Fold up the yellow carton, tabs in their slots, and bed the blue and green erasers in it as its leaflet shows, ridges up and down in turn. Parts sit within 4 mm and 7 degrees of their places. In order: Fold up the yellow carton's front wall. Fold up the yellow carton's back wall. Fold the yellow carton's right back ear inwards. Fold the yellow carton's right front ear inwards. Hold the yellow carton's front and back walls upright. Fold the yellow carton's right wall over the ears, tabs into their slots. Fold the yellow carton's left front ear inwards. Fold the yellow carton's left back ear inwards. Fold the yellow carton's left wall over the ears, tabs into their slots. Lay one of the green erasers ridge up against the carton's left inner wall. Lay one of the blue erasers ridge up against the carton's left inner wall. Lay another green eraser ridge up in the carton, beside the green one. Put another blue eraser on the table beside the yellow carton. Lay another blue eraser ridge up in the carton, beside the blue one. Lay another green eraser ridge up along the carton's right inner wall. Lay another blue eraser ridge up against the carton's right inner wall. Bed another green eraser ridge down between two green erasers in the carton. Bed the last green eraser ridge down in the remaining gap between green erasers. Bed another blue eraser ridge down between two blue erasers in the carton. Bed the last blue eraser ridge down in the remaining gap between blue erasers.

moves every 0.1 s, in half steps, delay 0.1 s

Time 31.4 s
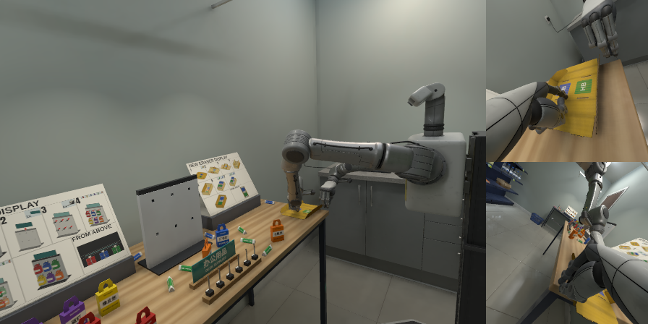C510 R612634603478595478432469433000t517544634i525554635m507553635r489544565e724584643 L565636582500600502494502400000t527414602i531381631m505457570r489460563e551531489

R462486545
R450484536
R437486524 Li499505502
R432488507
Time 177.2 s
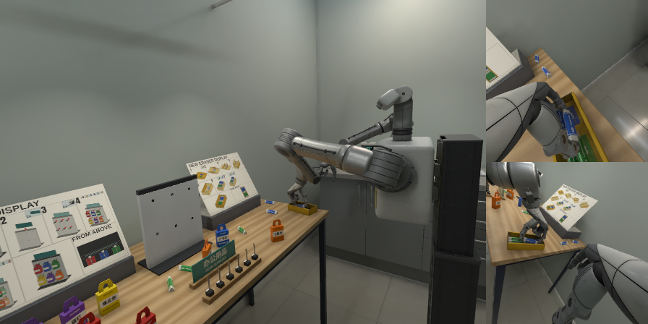C510 R627607650485598486401485507061t510498634i516604635m507547580r489543571e727519620 L575631606523597490568477431042t512490634i517412635m507452568r489453560e549530522

Lt498489499
Lt499491500i501509500
Lt499497500i500503500
Lt500501500i500499500
hold
Li500499500
Lt500501500
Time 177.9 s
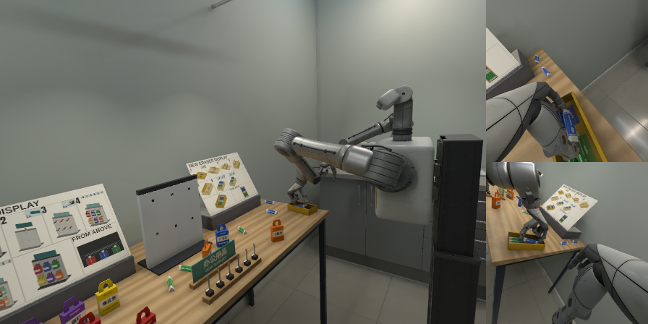C510 R627607650485598486401485507061t510498634i516604635m507547580r489543571e727519620 L575631606523597490568477431045t512492634i517410635m507452568r489453560e549530522

Lt500502500i500498500
Lt499504500i500496500
Li500495500
Lt500501500
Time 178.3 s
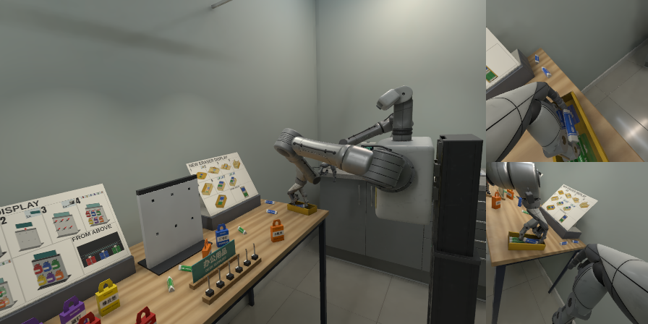C510 R627607650485598486401485507061t510498634i516604635m507547580r489543571e727519620 L575631606523597490568477431050t511495634i517406635m507452568r489453560e549530522

L501496496502500500500t500499500
L501492494511500510500t500498500e502494500
L502488490521500520500e500490498
L504484488529500523500m500500501r500501501e495498495
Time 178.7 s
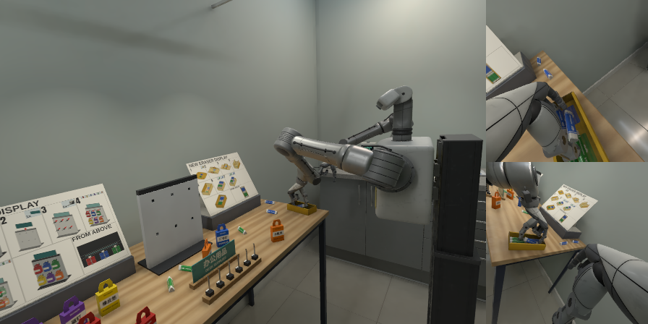C510 R627607650485598486401485507061t510498634i516604635m507547580r489543571e727519620 L575630606516599497570487429050t511494634i517404635m507452568r489453560e549529521

L506482491531500523500i500499500m500501506r500502505e494506497
L503484494529500523500t500501500r500503507
L502488498527502523500m500500507r500503507
R501498496 L497494504518500515500m500500506r500501506
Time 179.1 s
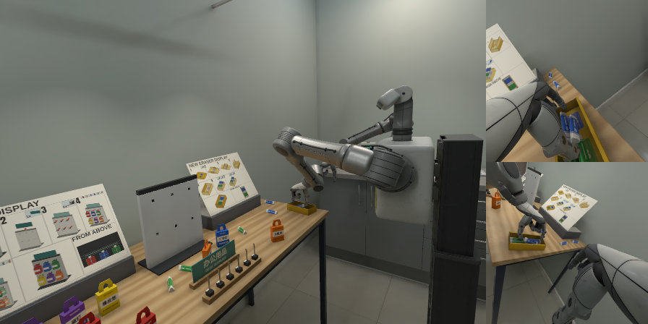C510 R627607650485598486401485507061t510498634i516604635m507547580r489543571e726519620 L575626606499599517569513429050t511494634i517403635m507453574r489456567e547530521

L495500507509500508500m500500506
L491502509504500503500
L491504507
L491502507502500500500
